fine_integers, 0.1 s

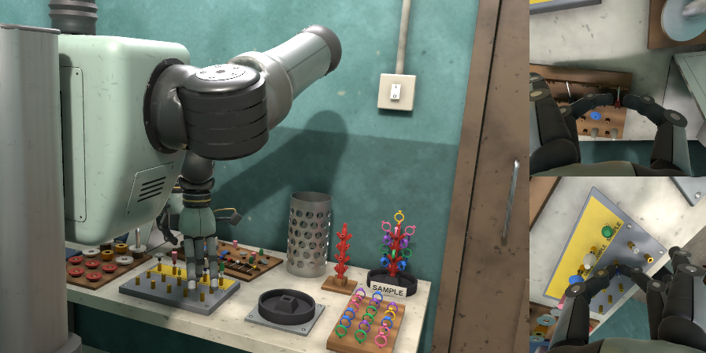R 354 -38 54, -7 -6 -100, -76 -64 9, 2, tips 0 -11 145, 23 78 145, 0 9 147, -23 78 145. L 541 120 24, -1 -5 -100, 18 98 -5, 12, tips 0 16 129, 23 -101 131, 0 -14 131, -23 -101 131. Base. Camera -531 -540 500, 91 36 -22, 38 -92 5
35377,-3847,5387,27725,-12830,-612,181,0,-1071,14490,2303,7826,14508,0,880,14659,-2303,7823,14479,54106,12047,2420,-2759,-31208,781,1194,0,1601,12888,2303,-10092,13073,0,-1363,13064,-2303,-10077,13087,0,0,0

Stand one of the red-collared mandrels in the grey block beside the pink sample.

35383,-3861,5392,27719,-12828,-616,0,0,5,14013,2303,7756,14557,0,-707,13872,-2303,7867,14460,54214,11987,1524,-2758,-31197,791,1230,0,1593,12883,2303,-10323,12843,0,-1350,13072,-2303,-10263,12902,-5,-10,0
